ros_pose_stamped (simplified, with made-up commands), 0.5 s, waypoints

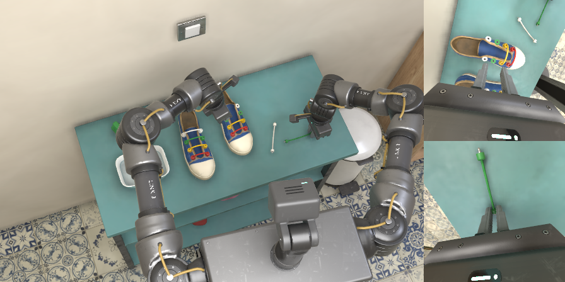R 524 -310 813, 0 0 -100, 99 12 0, 10. L 602 -12 948, 8 -30 -95, -97 -24 -1, 28. Base. Camera -175 261 2674, 37 -11 -92, -23 -97 3
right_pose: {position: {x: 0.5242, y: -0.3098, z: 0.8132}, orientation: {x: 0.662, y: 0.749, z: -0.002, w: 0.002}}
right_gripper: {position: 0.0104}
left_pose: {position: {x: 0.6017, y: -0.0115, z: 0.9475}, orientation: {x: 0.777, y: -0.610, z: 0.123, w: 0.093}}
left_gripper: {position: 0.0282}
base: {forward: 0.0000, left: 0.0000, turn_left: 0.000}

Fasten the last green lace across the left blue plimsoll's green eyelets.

right_pose: {position: {x: 0.5537, y: -0.2247, z: 0.9614}, orientation: {x: 0.644, y: 0.758, z: 0.063, w: -0.087}}
right_gripper: {position: 0.0000}
left_pose: {position: {x: 0.6018, y: -0.0114, z: 0.9475}, orientation: {x: 0.777, y: -0.610, z: 0.123, w: 0.093}}
